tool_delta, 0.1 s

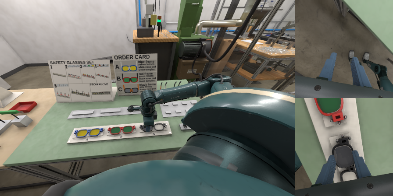R 0 489 304, -2 100 -1, -10 1 100, 37. L -525 394 43, 0 100 1, 82 0 57, 32. Base. Head -40 42. Camera 525, 0 67 74, 100 0 0

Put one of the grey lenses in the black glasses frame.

R500500501500500500515 B500500500
